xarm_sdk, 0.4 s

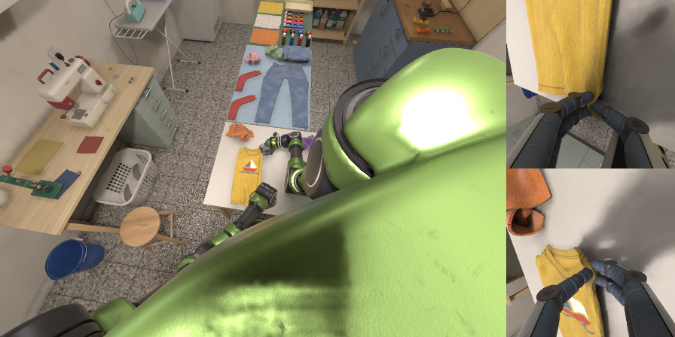R 486 -390 852, 32 33 -89, -61 -64 -46, 0, tips 0 -4 145, 12 9 147, -12 10 146. L 240 -164 851, 32 34 -88, -61 -64 -47, 0, tips 0 8 145, 12 -4 146, -12 -4 146. Base. Head -34 66. Camera 81 -36 1788, 33 -23 -91, -57 -82 0
right.set_servo_cartesian([486.1, -390.0, 852.4, -152.4, -0.2, -43.5])
right.set_gripper_position(0)
right.move_thumb(0.0, -4.1, 145.2)
right.move_index(11.5, 9.0, 146.7)
right.move_middle(-11.5, 9.9, 145.8)
left.set_servo_cartesian([240.3, -164.2, 850.7, -152.1, 0.2, -43.5])
left.set_gripper_position(0)
left.move_thumb(0.0, 7.7, 144.7)
left.move_index(11.5, -3.9, 146.2)
left.move_middle(-11.5, -4.5, 146.3)
base.move(0.0, 0.0, 0.0)
head.move(-34.5, 66.0)

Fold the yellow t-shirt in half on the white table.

right.set_servo_cartesian([484.6, -391.4, 850.0, -152.0, -0.2, -43.5])
right.move_thumb(0.0, 22.9, 127.5)
right.move_index(11.5, -13.5, 135.2)
right.move_middle(-11.5, -9.9, 135.8)
left.set_servo_cartesian([239.1, -165.5, 849.3, -151.8, 0.4, -43.5])
left.move_thumb(0.0, -18.3, 128.8)
left.move_index(11.5, 16.0, 134.7)
left.move_middle(-11.5, 15.9, 135.0)
base.move(-0.1, 0.1, 0.0)
